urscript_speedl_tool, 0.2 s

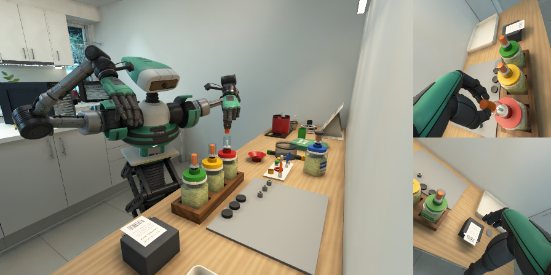R -259 125 672, -1 100 -1, 80 0 -60, 96, tips 15 -12 123, 21 106 124, 4 106 125, -13 107 122, -28 104 102. L 91 206 930, 1 100 -1, 1 1 100, 15, tips 14 -30 124, 24 -59 125, 6 -60 125, -10 -42 56, -22 -42 51. Base. Camera 491, 0 27 96, 100 1 0

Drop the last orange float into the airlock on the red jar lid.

speedl(in_tool([0.000, 0.000, 0.000, 0.00, 0.00, 0.00]), a=5) # right
rq_move(0) # right
set_thumb([0.000, 0.000, 0.000]) # right
set_index([0.000, 0.000, 0.000]) # right
set_middle([0.000, 0.000, 0.000]) # right
set_ring([0.000, 0.000, 0.000]) # right
set_little([0.000, 0.000, 0.000]) # right
speedl(in_tool([0.001, -0.004, 0.031, 0.00, 0.00, 0.00]), a=5) # left
rq_move(254) # left
set_thumb([0.000, 0.000, 0.000]) # left
set_index([0.000, 0.000, 0.000]) # left
set_middle([0.000, 0.000, 0.000]) # left
set_ring([0.000, 0.000, 0.000]) # left
set_little([0.000, 0.000, 0.000]) # left
set_base([0.000, 0.000, 0.00])
